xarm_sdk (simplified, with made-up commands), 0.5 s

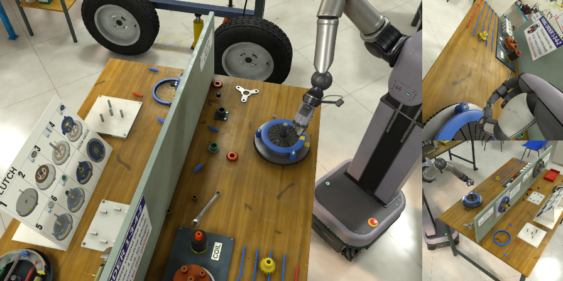R 464 -138 167, 2 1 -100, 97 24 2, 3, tips 15 27 90, 16 47 92, 6 38 53, -9 36 47. Base. Camera 1273 373 1244, -39 -49 -78, -78 62 0
arm.set_servo_cartesian([464.0, -138.4, 166.7, 179.0, -0.1, 103.9])
arm.set_gripper_position(37)
arm.move_thumb(14.6, 26.5, 90.0)
arm.move_index(15.6, 47.3, 91.6)
arm.move_middle(5.6, 37.9, 52.6)
arm.move_ring(-9.0, 35.6, 47.3)
base.move(0.0, 0.0, 0.0)

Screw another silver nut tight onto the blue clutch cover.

arm.set_servo_cartesian([462.1, -138.9, 167.7, 178.9, -0.1, 103.9])
arm.set_gripper_position(0)
arm.move_thumb(15.4, 32.1, 87.9)
arm.move_index(16.6, 41.7, 88.9)
arm.move_middle(5.6, 37.5, 53.2)
arm.move_ring(-8.5, 35.2, 47.3)
base.move(32.0, 22.8, -1.8)
